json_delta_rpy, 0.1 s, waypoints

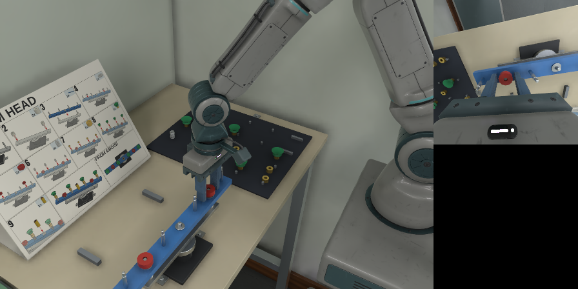R 444 189 106, 0 -1 -100, 10 99 -1, 38. Base. Camera 97 761 738, 40 -69 -60, -86 -51 2

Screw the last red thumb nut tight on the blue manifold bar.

{"arm": {"position": {"x": -0.3, "y": -0.5, "z": 0.6}, "rotation": {"roll": 0.1, "pitch": -0.1, "yaw": -40.5}, "grip": 0.00}, "base": {"forward": -0.1, "left": 0.1, "turn_left": 0.0}}
